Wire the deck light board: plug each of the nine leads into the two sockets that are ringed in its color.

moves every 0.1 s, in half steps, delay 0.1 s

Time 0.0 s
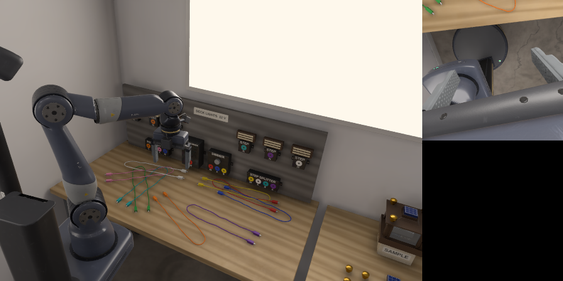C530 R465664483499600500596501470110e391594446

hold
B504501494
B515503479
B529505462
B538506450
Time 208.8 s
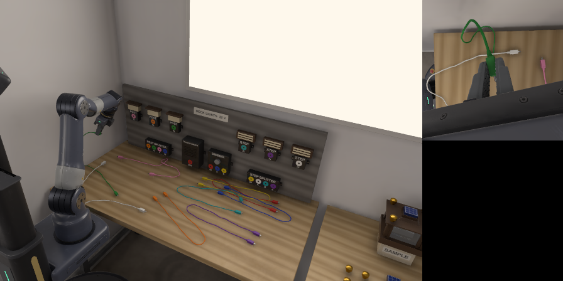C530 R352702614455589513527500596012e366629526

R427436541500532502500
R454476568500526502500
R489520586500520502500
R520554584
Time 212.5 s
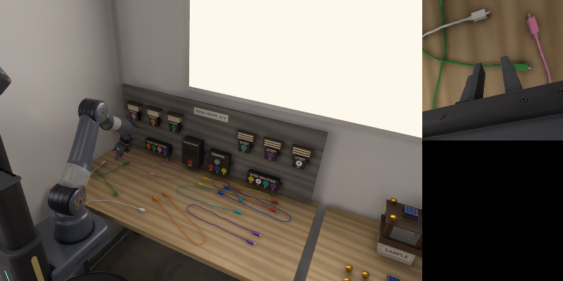C530 R372748617460590514533500594027e377642546

R426490426498470491500
R430490429498472491500
R436490437498474491503
R450492450497480493500
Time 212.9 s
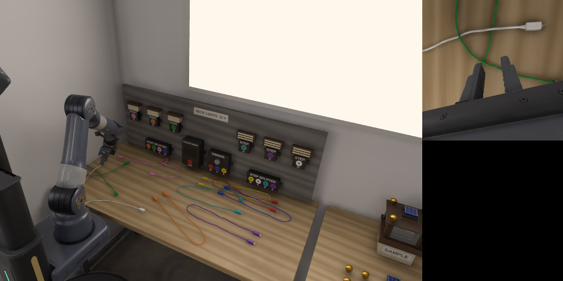C530 R357746602464593505512499599030e369635537

R464496461499486496500
R482498480498492498500
R495498493
hold
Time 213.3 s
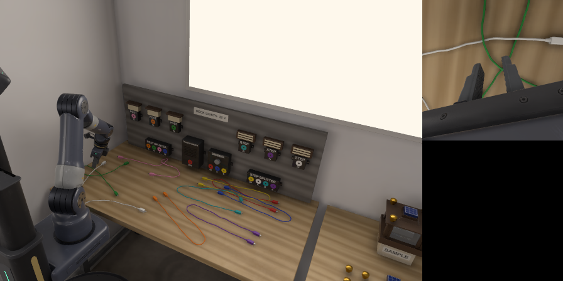C530 R352746597467594502505500600030e366633535

hold
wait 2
R500512498500486510497
R499526494500472518494
R499530494500470518500
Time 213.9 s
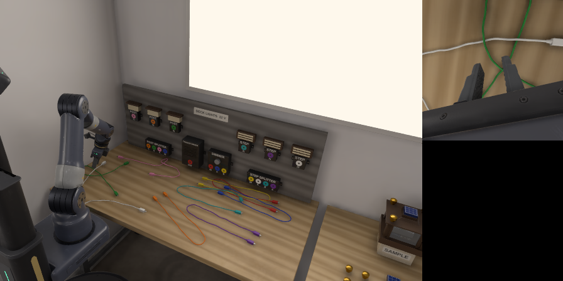C530 R352748597462592499498500600024e368636539

R499522496500474516500
R499512496500484510500
hold
hold
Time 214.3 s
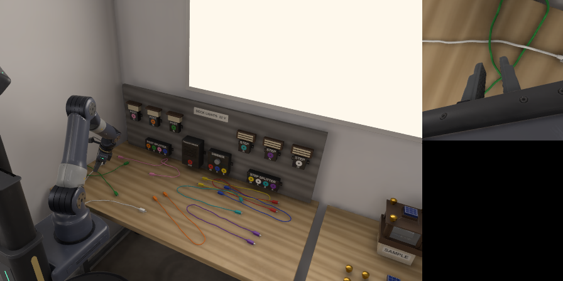C530 R352752596454588492482500598024e370639544

hold
R488514497500498500500
R477528495500494500497
R471538494500494500500
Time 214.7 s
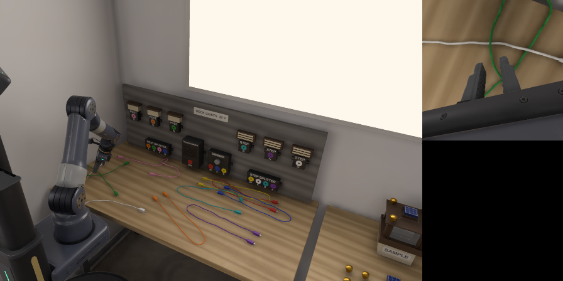C530 R349755595454588491480500598021e369640546

R475540494500494500500
R485538495
R495528497
R500514498
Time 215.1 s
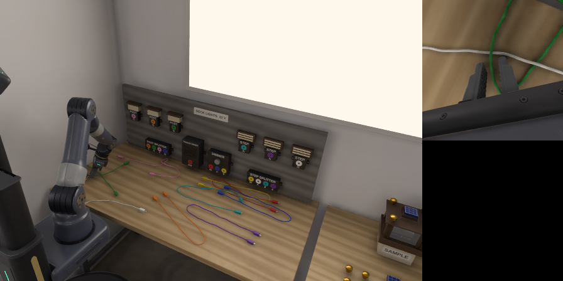C530 R345763595454588489477500597021e367644551

hold
R500504498500500500479
hold
hold
hold
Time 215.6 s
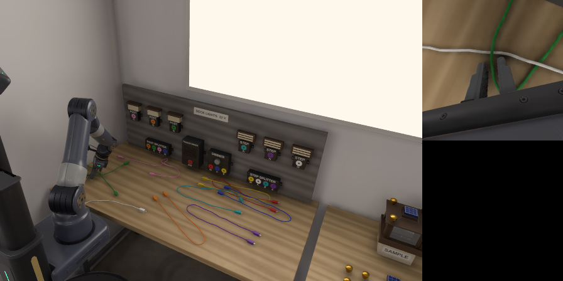C530 R346763594454588489477501597008e368644551

R499504504
hold
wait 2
R497478505502504498500
R496450509502508498500
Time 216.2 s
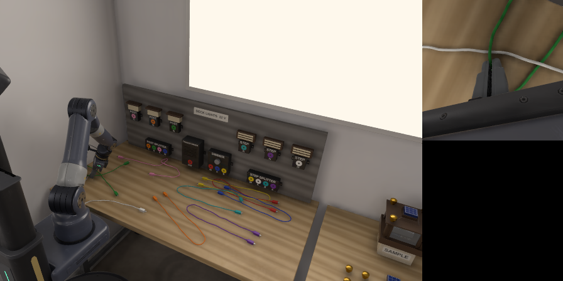C530 R345763594454588489478501597003e367643550

R495422511502512500500
R496406518500516502500
R497404530500520502500
R499406543500522500500
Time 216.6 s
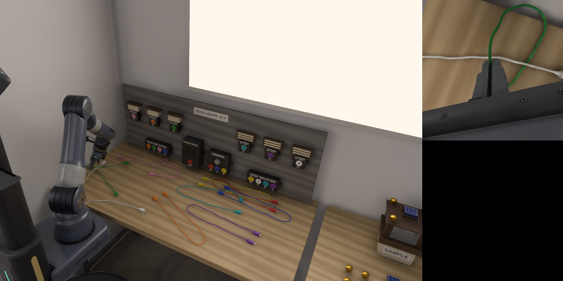C530 R344746599453588495488500599003e366636539

R500414555500524500500
R504422566500526502500
R511442578500530500500
R521464589500534498500
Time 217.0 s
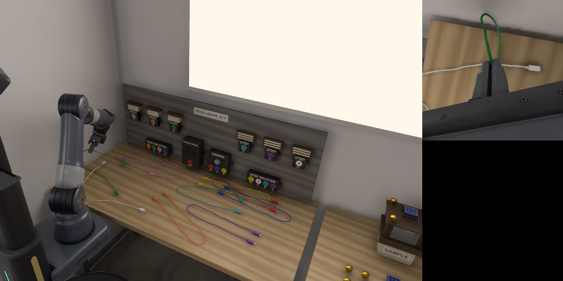C530 R345728612453588503507500600003e366635538

R531498591500534498500
R538528588500530498500
R540550578501528496500
R541562566501524496500
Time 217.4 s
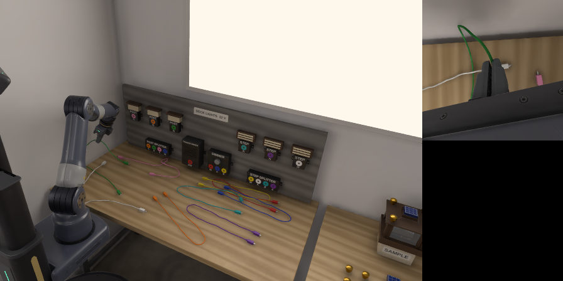C530 R352730632457589513531501595003e368643550

R538576551501518496500
R533586536499512496500
R528590521499508496500
R522586511501506496500
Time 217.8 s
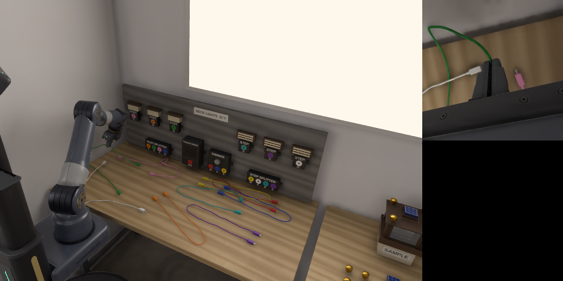C530 R359747642462591517542501591003e372654561

R514568503
R507548497
R503524495
hold
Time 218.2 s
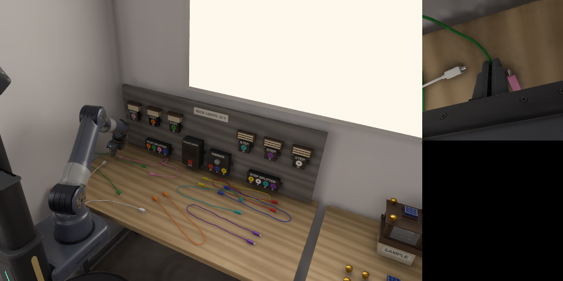C530 R362761643463591518544500590002e373659565

hold
R500498498
hold
R503498497
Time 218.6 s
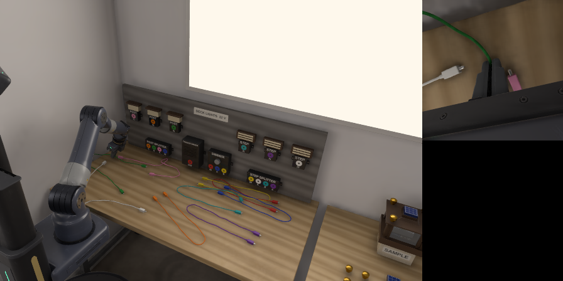C530 R362761643464591518544500590002e373659565

R508500492
R515502487
R522504484
R524504483
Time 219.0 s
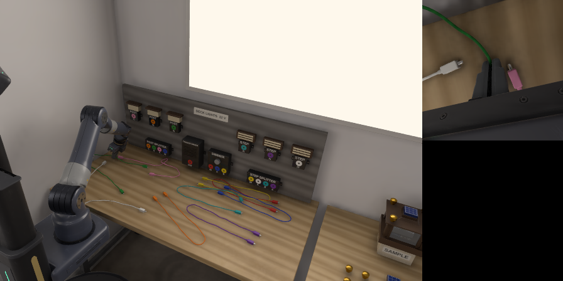C530 R365762641463591518544500590002e374658564

R520502484
R515502487500500500521
hold
R503498497
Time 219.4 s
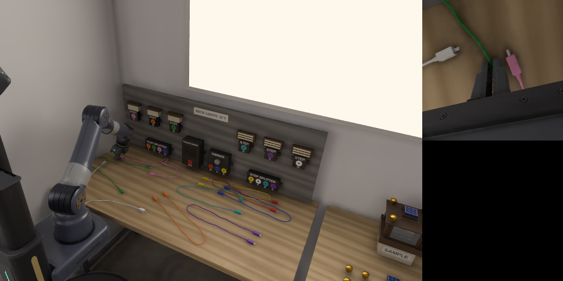C530 R368763639463591518544500590014e376658563

hold
hold
hold
R501496496
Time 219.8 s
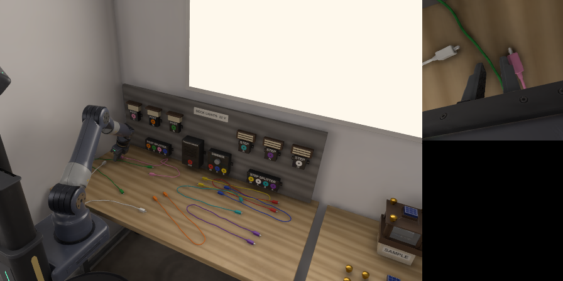C530 R368763639463591518544500590023e376657563

R505484495
R512470492
R519456490
R519450488
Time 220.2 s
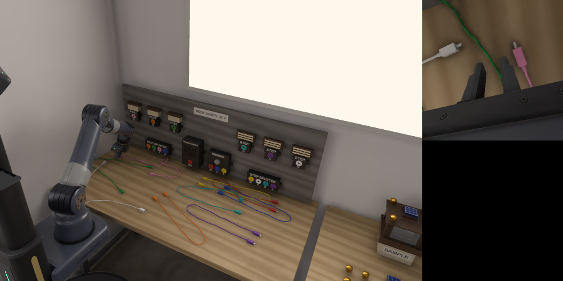C530 R370757638463591518544500590023e377654560

R519450488
R517460489
R510478494
hold
